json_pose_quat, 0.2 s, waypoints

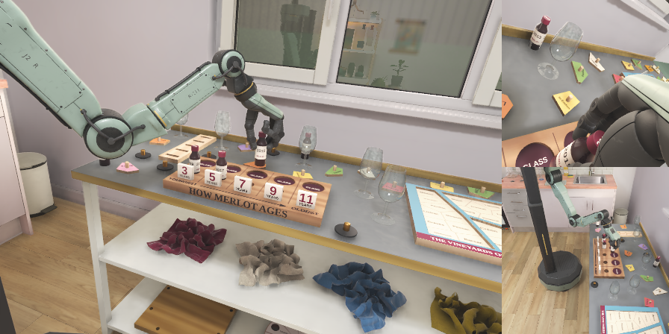R 410 -575 142, 1 -1 -100, 34 -94 1, 25, tips 19 31 149, 31 76 150, 8 76 150, -14 51 67. Base. Camera -503 -514 436, 92 -3 -38, 0 -100 8
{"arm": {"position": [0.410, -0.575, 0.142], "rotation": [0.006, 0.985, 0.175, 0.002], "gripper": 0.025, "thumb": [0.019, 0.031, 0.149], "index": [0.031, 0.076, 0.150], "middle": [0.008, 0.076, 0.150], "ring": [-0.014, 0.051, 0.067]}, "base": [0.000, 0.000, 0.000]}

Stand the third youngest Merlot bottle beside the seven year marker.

{"arm": {"position": [0.371, -0.553, 0.135], "rotation": [0.000, 0.984, 0.179, 0.000], "gripper": 0.011, "thumb": [0.020, 0.050, 0.144], "index": [0.029, 0.066, 0.148], "middle": [0.008, 0.068, 0.147], "ring": [-0.014, 0.051, 0.068]}}
